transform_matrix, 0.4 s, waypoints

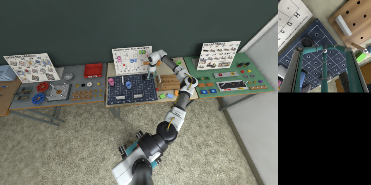R 536 -538 90, 0 0 -100, -98 18 0, 15, tips 0 -13 199, 13 8 199, -12 7 199. Base. Head -36 62. Camera 64 -49 1031, 38 -27 -89, -59 -81 0
matrix: -0.178 -0.984 0.000 0.536 -0.984 0.178 0.003 -0.538 -0.003 0.001 -1.000 0.090; gripper: 0.015; thumb: 0.000 -0.013 0.199; index: 0.013 0.008 0.199; middle: -0.012 0.007 0.199
base: 0.000 0.000 0.000
head: -0.631 1.084

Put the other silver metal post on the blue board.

matrix: -0.161 -0.987 0.000 0.527 -0.987 0.161 0.004 -0.541 -0.004 0.001 -1.000 0.132; gripper: 0.028; thumb: 0.000 -0.021 0.199; index: 0.018 0.011 0.199; middle: -0.018 0.011 0.200
head: -0.628 1.084
